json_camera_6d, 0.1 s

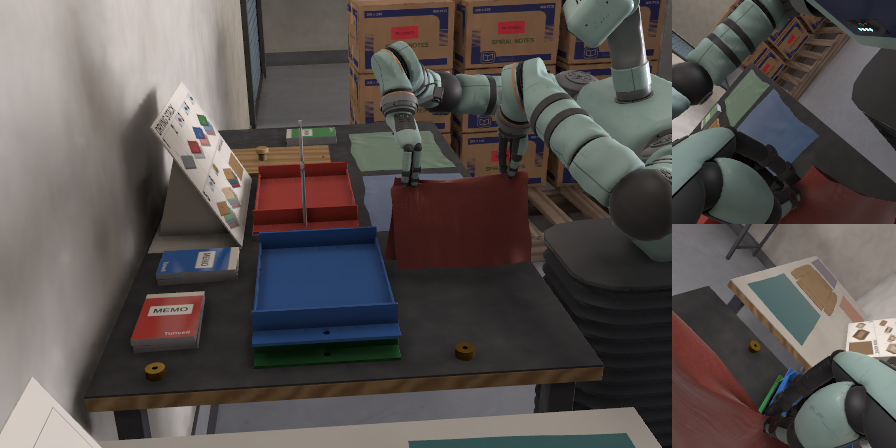R 129 -77 1257, 4 92 39, 5 39 -92, 0, tips 13 38 103, 17 47 106, 2 44 103. L 305 -87 1265, 3 92 39, 4 39 -92, 0, tips 15 -42 100, 20 -50 105, 4 -46 104. Base. Camera 1444, -3 -92 -39
{"right": {"position": [0.129, -0.077, 1.257], "rotation": [0.998, -0.054, 0.029, 0.048, 0.391, -0.919], "gripper": 0.000, "thumb": [0.013, 0.038, 0.103], "index": [0.017, 0.047, 0.106], "middle": [0.002, 0.044, 0.103]}, "left": {"position": [0.305, -0.087, 1.265], "rotation": [0.999, -0.043, 0.027, 0.042, 0.391, -0.919], "gripper": 0.000, "thumb": [0.015, -0.042, 0.100], "index": [0.020, -0.050, 0.105], "middle": [0.004, -0.046, 0.104]}, "base": [0.000, 0.000, 0.000]}

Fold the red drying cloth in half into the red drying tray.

{"right": {"position": [0.129, -0.079, 1.256], "rotation": [0.998, -0.054, 0.029, 0.047, 0.390, -0.920], "gripper": 0.000, "thumb": [0.017, 0.064, 0.088], "index": [0.016, 0.025, 0.094], "middle": [0.004, 0.037, 0.099]}, "left": {"position": [0.305, -0.089, 1.265], "rotation": [0.999, -0.044, 0.027, 0.042, 0.392, -0.919], "gripper": 0.000, "thumb": [0.017, -0.061, 0.089], "index": [0.016, -0.031, 0.096], "middle": [0.004, -0.038, 0.100]}, "base": [0.000, 0.000, 0.000]}
